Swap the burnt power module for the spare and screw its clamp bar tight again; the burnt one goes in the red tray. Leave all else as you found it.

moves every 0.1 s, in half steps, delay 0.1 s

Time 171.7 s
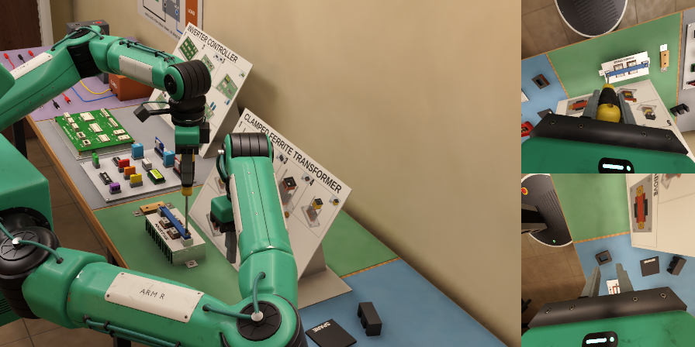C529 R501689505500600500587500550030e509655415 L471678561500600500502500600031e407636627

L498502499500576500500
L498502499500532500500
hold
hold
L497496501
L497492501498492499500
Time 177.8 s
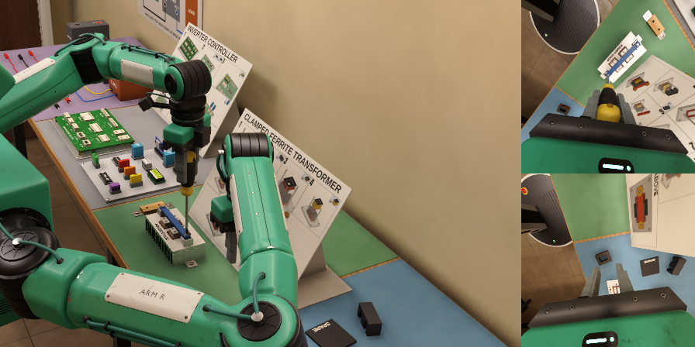C529 R501690505500600500587500550030e509655415 L471678561500600500543500590031e409640627

L497496501500382500500
L496498502500378500500e490472496
L496498502500378500500
L496498502500376500500e488466492
L498496499502376501500
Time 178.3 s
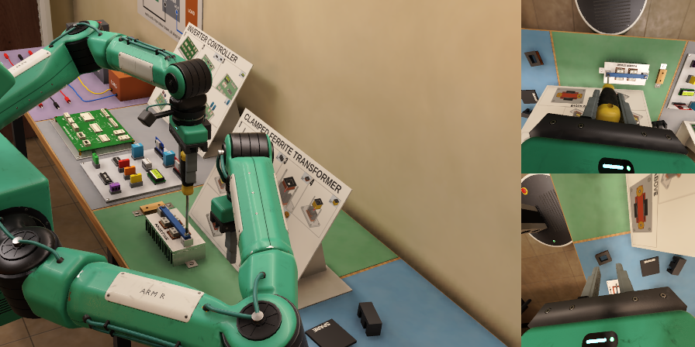C529 R501690505500600500587500550030e509655415 L471678561500600500450500587031e406632626

L498496499502376501500e491462487
L496498500500378500500
L494498501500378500500e486462489
L496498502500376500500
L497496501500376500500e489458481
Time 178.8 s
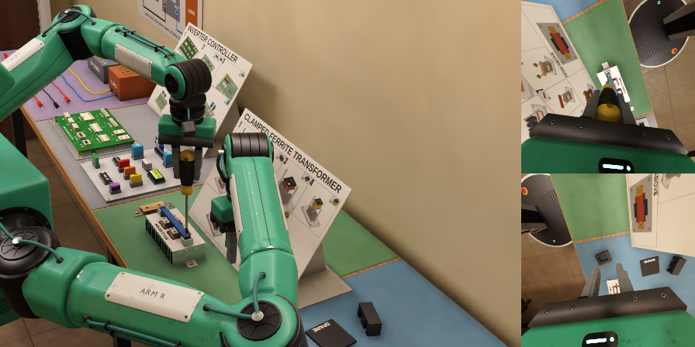C529 R501690505500600500587500550030e509655415 L471678561500600500400500495031e403623624

L496496500500378500500
L497496498502376501500e489456476
L496498500500376500500
L497496501500376500500e486456470
L497498501500378500500
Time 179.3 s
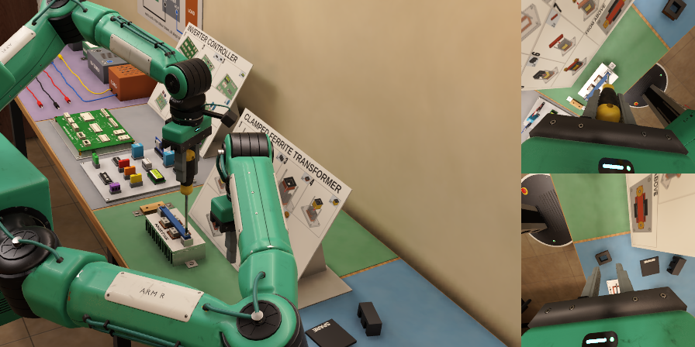C529 R501689505500600500587500550030e509655415 L471677560500600500460500408031e399612618

L497496501500378500500e488454464
L497496501500378500500
L494496501500376500500e486452458
L494500501500376500500
L496498500501384498500e489458450
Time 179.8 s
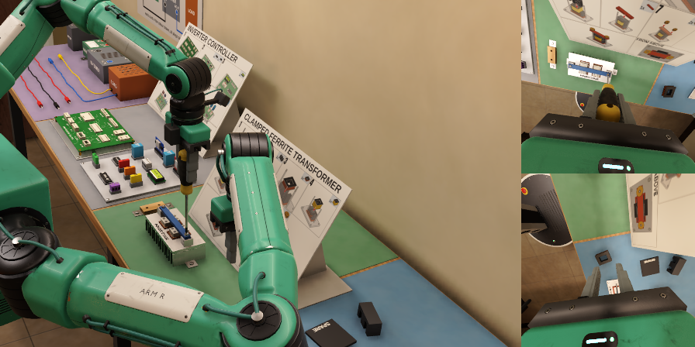C529 R501689505500600500587500550030e509655415 L471677560500600500564500423031e395599609

L497502501500426500500
L498504499500480500500
L497506501500544500500e511520519
L496502500500594500500
L496500500500618500500e519550548
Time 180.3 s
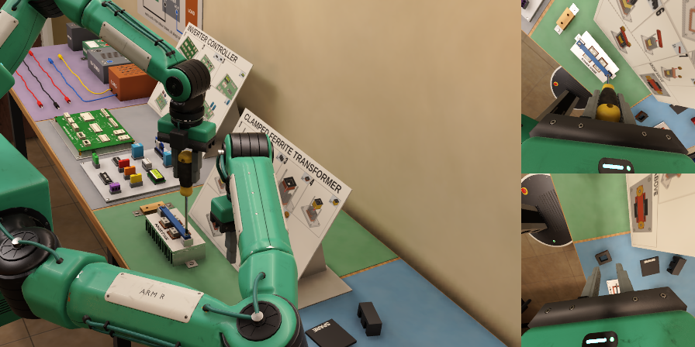C529 R501689505500600500587500550030e509655415 L471678560500600500590500456031e394595604

L500500500499624502500e520552546
L500502500499624502500
L499502502497624501500e519554541
L496502500498624499500
L496502500498624499500e516550531
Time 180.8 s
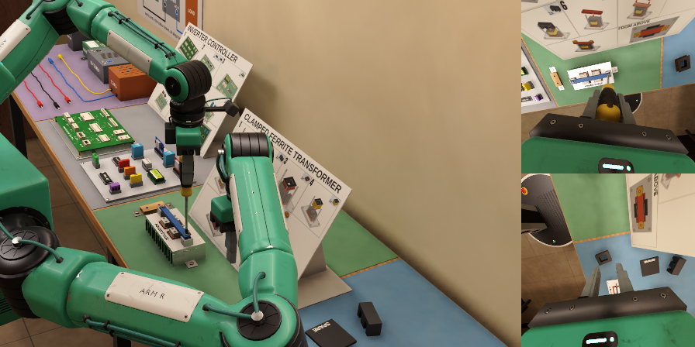C529 R501690505500600500587500550030e509655415 L471678560500600501503501400031e398607615

L497502501498624499500
L499502502497622501500e514548526
L499502502497622501500
L497502501498624499500e517546518
L498502499498624499500
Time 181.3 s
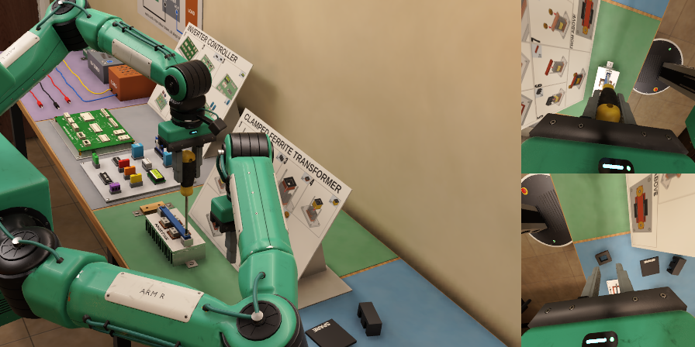C529 R501690505500600500587500550030e509655415 L471678561500600500412500452031e402619622

L498502499498622499500e516542512
L498502499498624499500
L498502499498624499500e512540510
L497502501498624499500
L497502501498622499500e511538509
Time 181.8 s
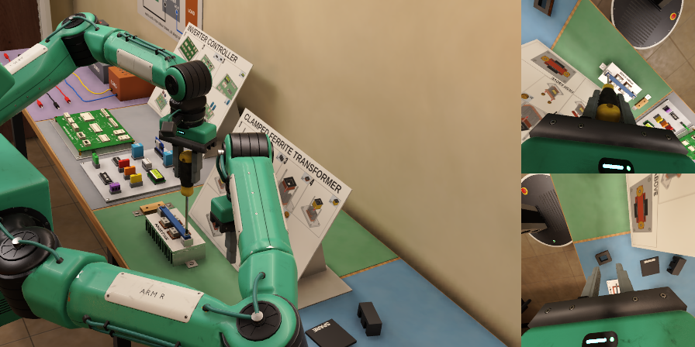C529 R501690505500600500587500550030e509655415 L471678561500600501418500557031e405629625

L497502501498622499500
L497502501498624499500e510532506
L497502501498624499500
L496502500499616497500
L496502500499574497500
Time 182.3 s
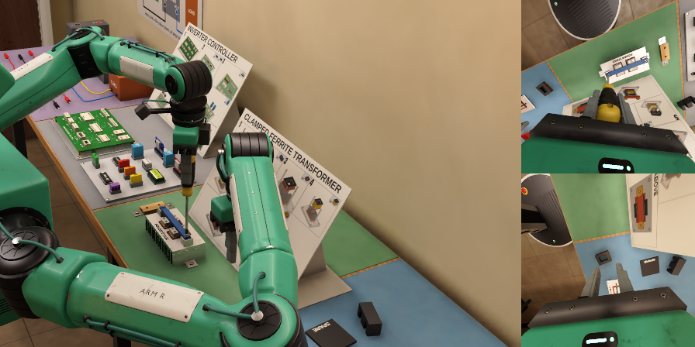C529 R501689505500600500587500550030e509655415 L471678561500600500503500600031e408637627

L498502499500530500500
hold
hold
L498496499
L497492501498490499500e496490500
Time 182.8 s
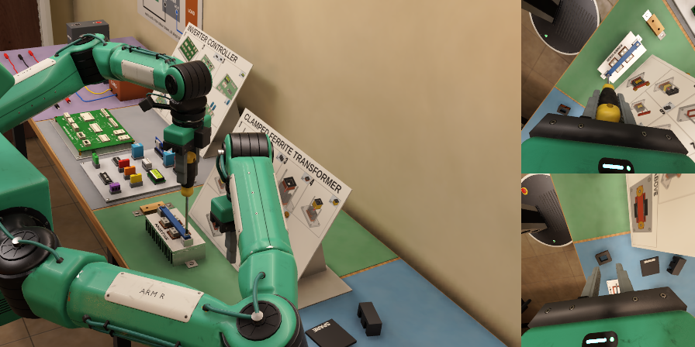C529 R501690505500600500587500550030e509655415 L471678561500600501546500589031e409640627

L496492500499450497500e493482500
L497496498501406498500e491476499
L497496501500382500500
L497498501500378500500e492470495
L497496501500376500500
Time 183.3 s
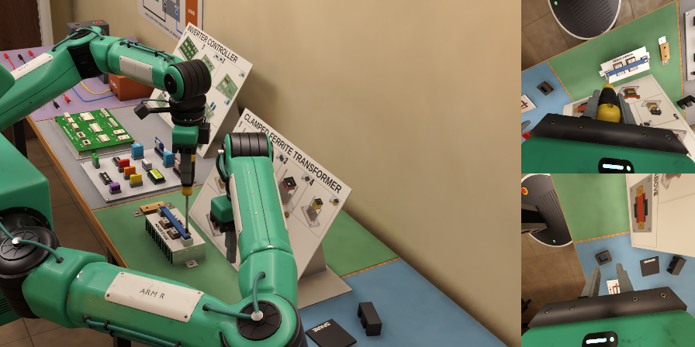C529 R501689505500600500587500550030e509655415 L471678561500600500492500600031e408636627

L496498500500376500500e489464491
L496498500500376500500
L497496501500378500500e490464489
L497496501500378500500
L494498501500376500500e488460485
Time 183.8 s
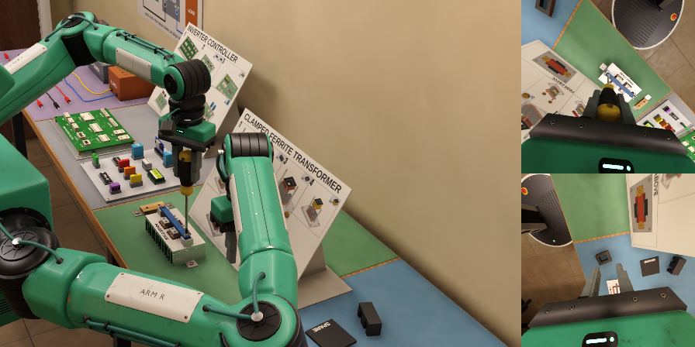C529 R501689505500600500587500550030e509655415 L471678560501600500407500538031e404627625

L496498500500376500500
L497496501500376500500e489460481
L497498501500376500500e490458479
L497498501500378500500
L496496500500378500500e489458476
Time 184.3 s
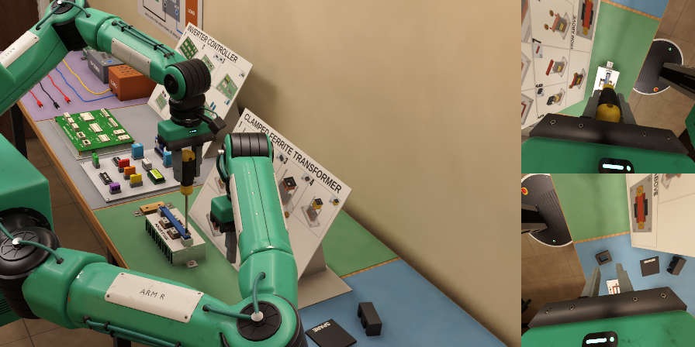C529 R501689505500600500587500550030e509655415 L471678560500600500425501434031e401616621

L497496501500376500500e488456471
L497496501500376500500e485454467
L498498499500378500500
L497498501500378500500e486456463
L496498502500376500500
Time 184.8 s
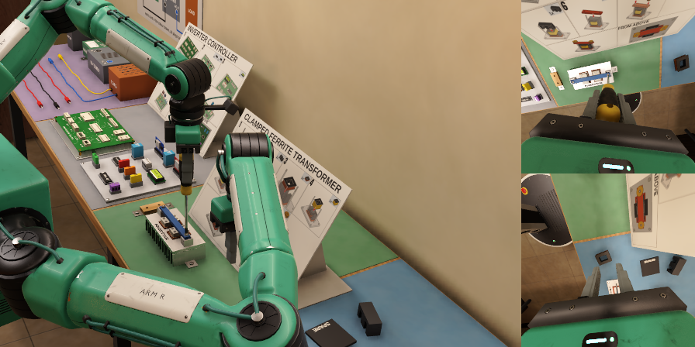C529 R501690505500600500587500550030e509655415 L471677560500600500524500403031e397605613

L496496502500376500500e484452454
L494498498501386498500
L497502498501426498500
L497506501500478500500
L496504502498544499500e510522521
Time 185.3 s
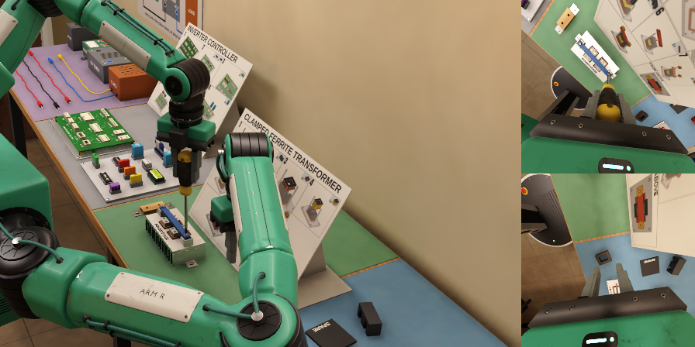C529 R501689505500600500587500550030e509655415 L471678560500600501594500465031e394594603

L496502502498594499500
L496500500500618500500e520550546
L500502500499624502500e522552543
L500502500499624502500
L496502502498624499500e520554539
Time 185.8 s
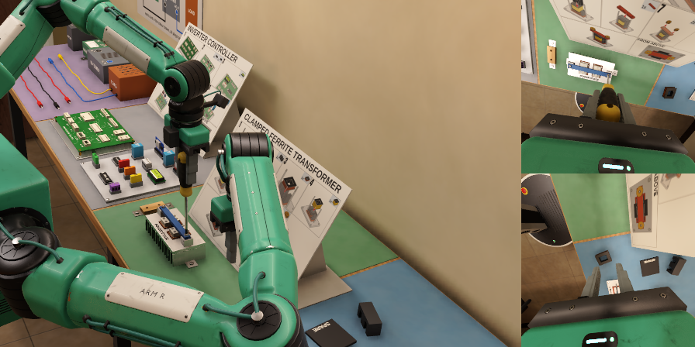C529 R501689505500600500587500550030e509655415 L471678560500600501545500411031e396602611

L496502500498624499500
L497502501498624499500e518550531
L498502499500624500500
L497502498500624500500e518548524
L497502501498624499500
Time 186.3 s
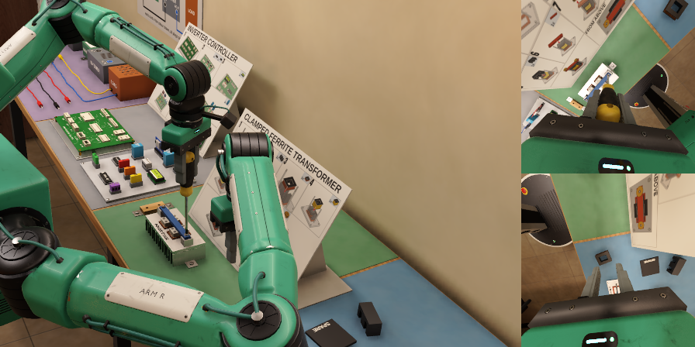C529 R501689505500600500587500550030e509655415 L471678561500600501441501419031e400614620

L499502502497624501500e516546520
L499502502497624501500
L498502496500624500500e516542512
L498502499498622499500
L497502501498624499500e512540510
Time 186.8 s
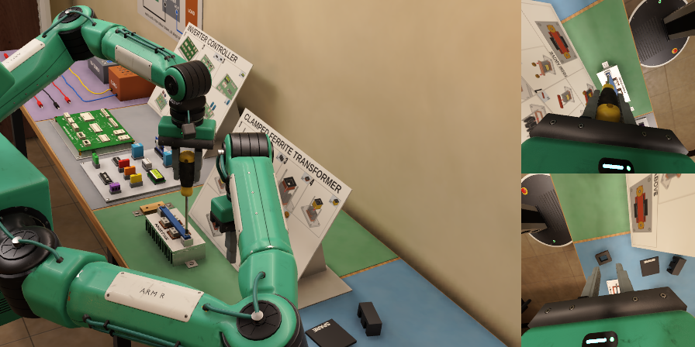C529 R501690505500600500587500550030e509655415 L471678561500600501401500516031e404625624

L496502500498624499500
L497502501498624499500e512538508
L497502501498624499500
L497502501498624499500e513538506
L498502499500624500500
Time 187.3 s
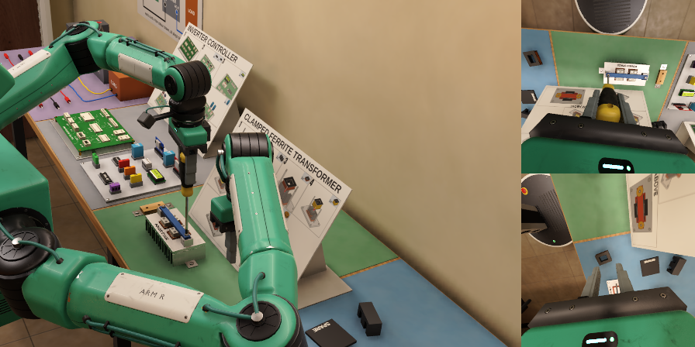C529 R501689505500600500587500550030e509655415 L471679561500600500470500595031e407634626

L498502499500614500500e511530502
L497502501498574499500
L497502501498530499500
hold
hold
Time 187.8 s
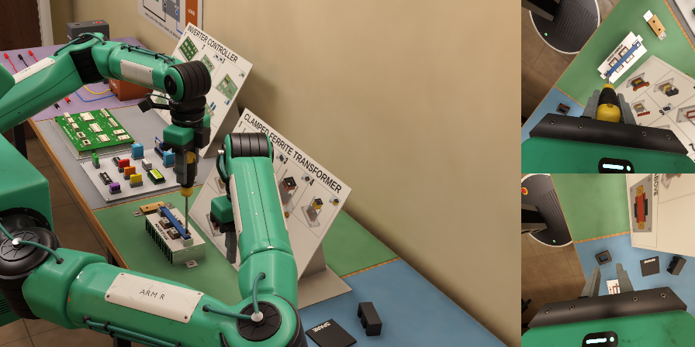C529 R501689505500600500587500550030e509655415 L471679561500600500545500589031e409640627

L498498499
L498492499500492500500
L498492499500450500500e497484498
L497494498501406498500e491474499
L496498500501382498500
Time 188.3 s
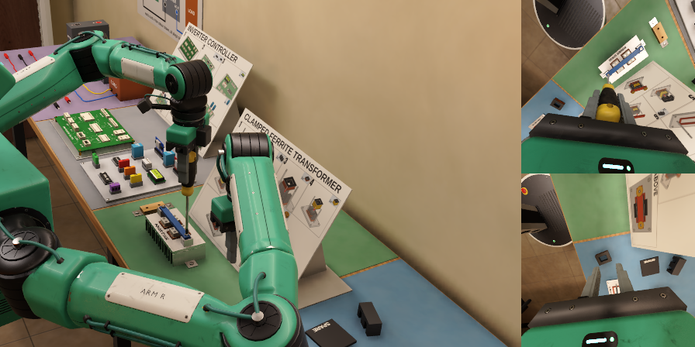C529 R501690505500600500587500550030e509655415 L472678561500600500533500594031e409639627

L497498501500378500500e490472496
L497496501500376500500
L497496501500376500500e488464492
L496498500500376500500
L497498501500376500500e488462490
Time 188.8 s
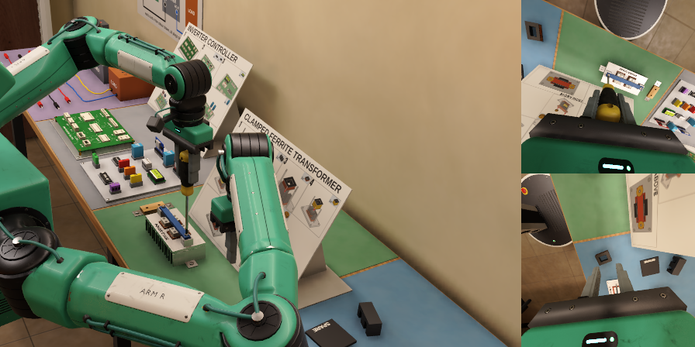C529 R501690505500600500587500550030e509655415 L471678560500600500425500566031e406630626

L496498502500378500500
L497496501500378500500e489464488
L496498500500376500500
L496498500500376500500e489460481
L494498501500378500500
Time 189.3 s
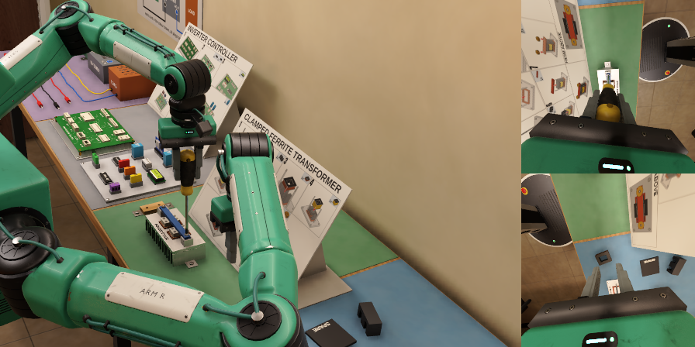C529 R501689505500600500587500550030e509655415 L471678560500600500407500462031e402621623

L497496501500378500500e489456476
L497496501500376500500
L497496501500376500500e488454471
L496498500500376500500
L497496501500376500500e488454464
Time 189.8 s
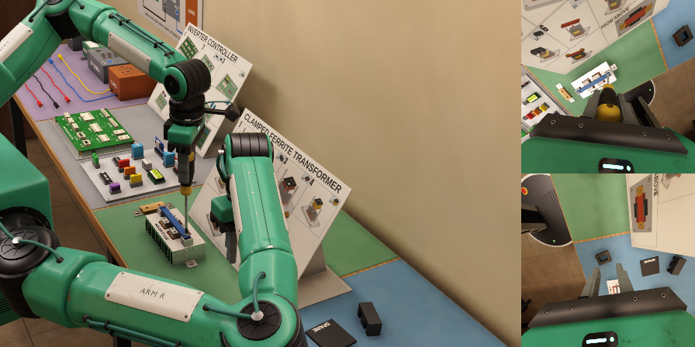C529 R501690505500600500587500550030e509655415 L471678560500600500492500400031e399609617

L497498501500378500500
L497498501500378500500e485454457
L496498500500376500500
L496496500501384498500e488458452
L496502500501426498500
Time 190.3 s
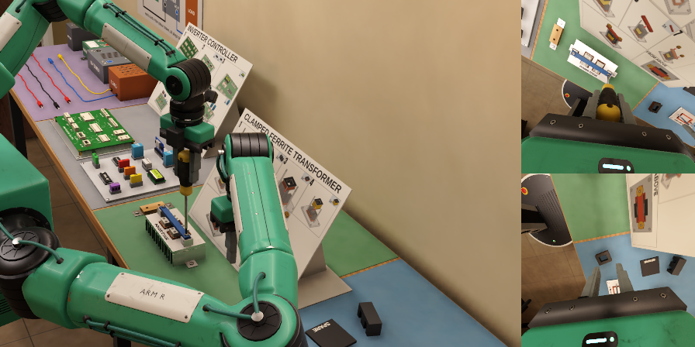C529 R501690505500600500587500550030e509655415 L471678560500600500579500439031e395597607

L497506501500480500500
L497506501500544500500e510522521
L499502502499594502500e516538539
L498502503497618501500
L498502503497624501500e521554549
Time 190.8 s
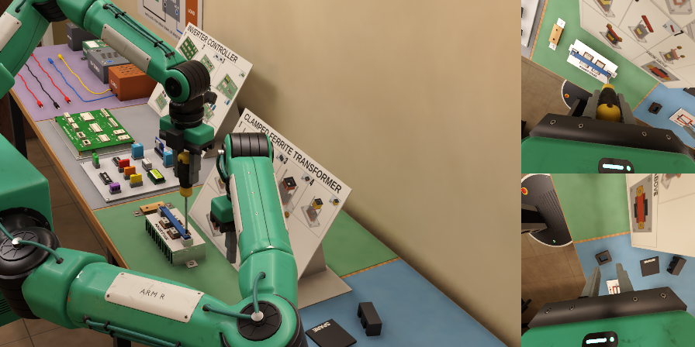C529 R501689505500600500587500550030e509655415 L471679560500600501572500431031e395597606

L497502501498626499500
L498502496500626500500e520552536
L497502498500626500500
L496502500498626499500e517552532
L497502501497626501500
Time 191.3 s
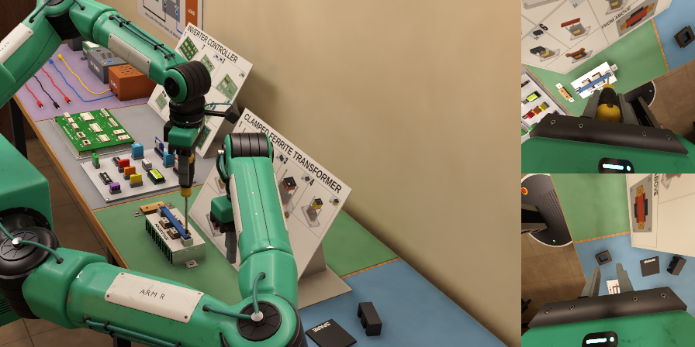C529 R501690505500600500587500550030e509655415 L471679560500600501471501404031e399609616

L497502501497626501500e517550525
L499502502497626501500
L500502500497626501500e516548520
L496502500498624499500
L497502498498626499500e514544516
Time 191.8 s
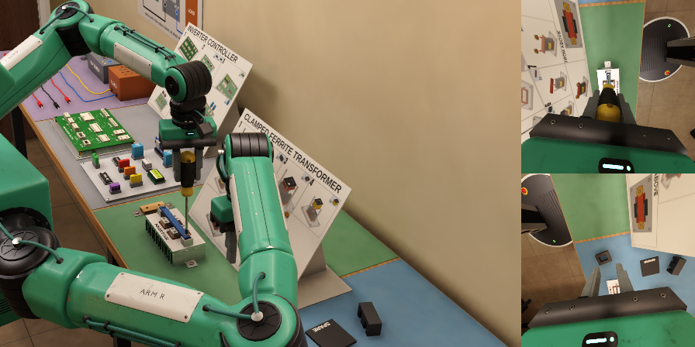C529 R501690505500600500587500550030e509655415 L471679561500600501402500483031e403621623

L496502500498626499500
L499502502497626501500e516544512
L497502501497626501500
L499502502497626501500e513540509
L496502500498626499500
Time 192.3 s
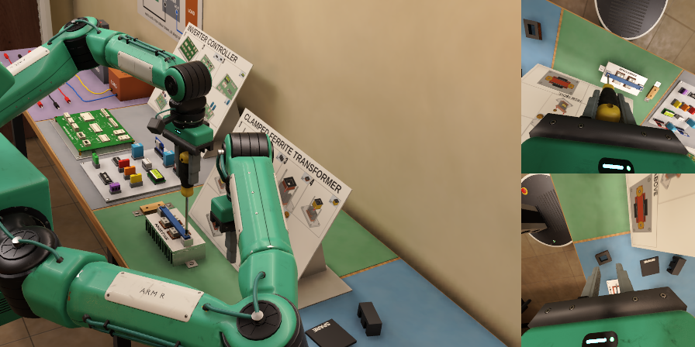C529 R501689505500600500587500550030e509655415 L471679561500600501440500580031e406631626

L497502501498626499500e510538506
L497502501498626499500
L497502501498618499500e510532504
L497502501498576499500
L497502501498532499500
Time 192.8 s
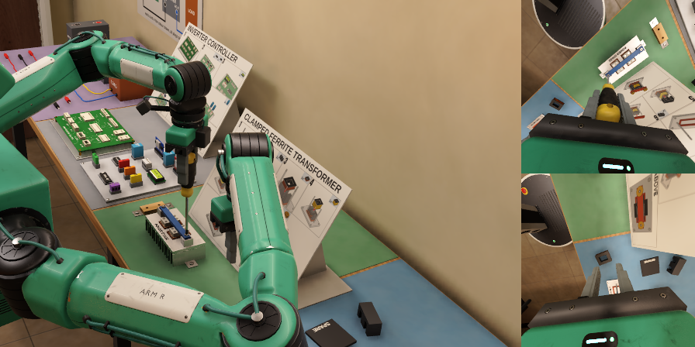C529 R501689505500600500587500550030e509655415 L471679561500600500532500595031e408639627

hold
hold
L497498501
L498492499500494500500
L498492499500454500500
L498494499500408500500e494480498
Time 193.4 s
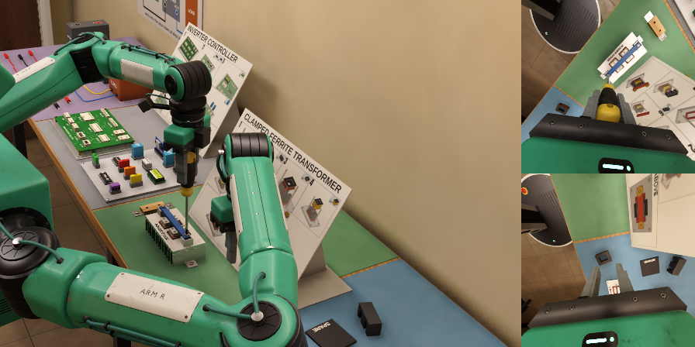C529 R501690505500600500587500550030e509655415 L471678561500600500540500592031e409639627

L497498501500382500500
L496498502500376500500e489466495
L496498502500376500500
L496496502500376500500e492466490
L498496499502378501500
